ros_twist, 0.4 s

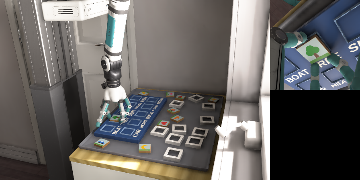R 285 -124 41, 0 0 -100, 100 -1 0, 52, tips 0 -36 147, 107 -35 134, 18 25 145, -21 28 146, -109 -36 133. Camera 790 -1118 612, -35 86 -37, 93 36 -6

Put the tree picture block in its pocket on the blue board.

twist: {linear: {x: 0.001, y: 0.000, z: 0.013}, angular: {x: 0.00, y: 0.00, z: 0.00}}
gripper: {position: 0.058}
thumb: {thumb_x: 0.000, thumb_y: 0.000, thumb_z: 0.000}
index: {index_x: 0.000, index_y: 0.000, index_z: 0.000}
middle: {middle_x: 0.003, middle_y: 0.007, middle_z: 0.001}
ring: {ring_x: 0.000, ring_y: 0.000, ring_z: 0.000}
little: {little_x: 0.000, little_y: 0.000, little_z: 0.000}
